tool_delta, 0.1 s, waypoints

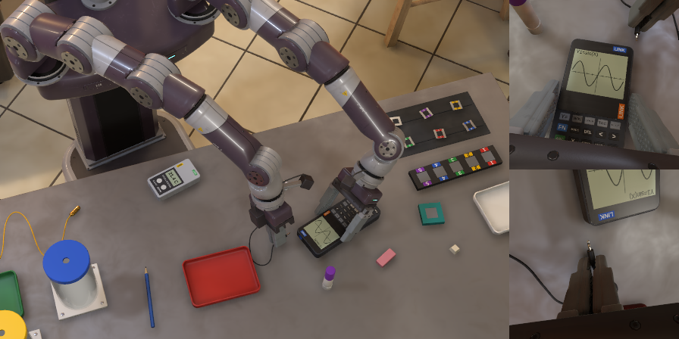R 91 1672 819, 18 95 -25, 55 -30 -78, 7. L 217 1667 855, -45 77 -45, -59 11 80, 79. Camera 1695, 2 86 51, 100 -2 0

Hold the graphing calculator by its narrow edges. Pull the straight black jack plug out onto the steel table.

R498491503506500500494 L499500501500500501489
